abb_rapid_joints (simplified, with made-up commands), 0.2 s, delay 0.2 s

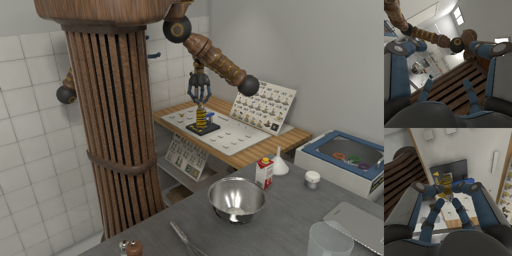R joints 56 51 -102 129 52 -106 149, 467 -126 1063, 0 0 -100, 22 -98 0, 35, tips 0 -27 179, 27 0 179, 0 27 179, -27 1 178. L joints -48 -36 51 141 136 -82 130, 258 93 1385, -25 -92 30, 38 19 90, 138, tips 0 79 179, 78 0 179, 0 -79 179, -78 0 179. Torso joints 571. Base. Camera -1030 -999 1714, 76 48 -44, 52 -85 -2
T_ROB_R: MoveAbsJ [55.6,51.0,-101.8,128.6,52.0,-105.6,149.2], v10, fine, tool0;
T_ROB_R: g_MoveTo 35.1;
T_ROB_R: Set_thumb [0.0,-27.2,178.7];
T_ROB_R: Set_index [27.2,-0.2,179.0];
T_ROB_R: Set_middle [0.3,27.5,178.6];
T_ROB_R: Set_ring [-27.2,0.6,178.4];
T_ROB_L: MoveAbsJ [-48.4,-36.3,50.7,141.0,135.7,-82.2,130.2], v10, fine, tool0;
T_ROB_L: g_MoveTo 137.9;
T_ROB_L: Set_thumb [0.0,78.9,179.0];
T_ROB_L: Set_index [78.2,0.0,178.7];
T_ROB_L: Set_middle [0.0,-78.6,178.9];
T_ROB_L: Set_ring [-78.2,0.0,178.7];
Set_torso [571.1];
Set_base [0.0,0.0,0.0];

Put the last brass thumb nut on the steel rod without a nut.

T_ROB_R: MoveAbsJ [49.3,57.9,-101.6,127.2,57.2,-100.9,138.4], v150, fine, tool0;
T_ROB_R: g_MoveTo 35.4;
T_ROB_R: Set_thumb [0.0,-27.1,178.5];
T_ROB_R: Set_index [26.9,0.2,178.5];
T_ROB_R: Set_middle [0.6,27.8,178.7];
T_ROB_R: Set_ring [-26.9,1.4,178.6];
T_ROB_L: g_MoveTo 138.2;
T_ROB_L: Set_thumb [0.0,78.6,179.0];
T_ROB_L: Set_index [78.6,0.0,178.7];
T_ROB_L: Set_middle [0.0,-78.5,178.7];
T_ROB_L: Set_ring [-78.6,0.0,178.7];
Set_base [-0.1,0.0,0.0];
